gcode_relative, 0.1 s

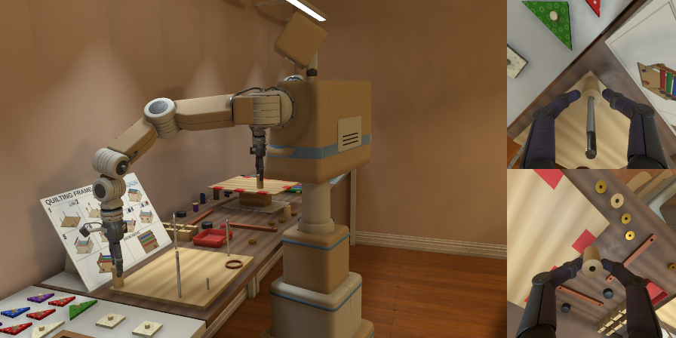R 380 -206 184, 0 0 -100, -71 70 0, 23, tips 0 -19 145, 0 20 147. L 331 590 69, 1 -1 -100, 89 -45 1, 33, tips 0 25 146, 0 -25 147. Base. Camera -633 1262 548, 57 -80 -18, -82 -58 -3

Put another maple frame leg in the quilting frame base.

T1 G91 G1 X0.0 Y0.0 Z0.0 A0.0 B0.0 C0.0 S8.0
T2 G91 G1 X0.0 Y0.0 Z0.0 A0.0 B0.0 C0.0 S37.4
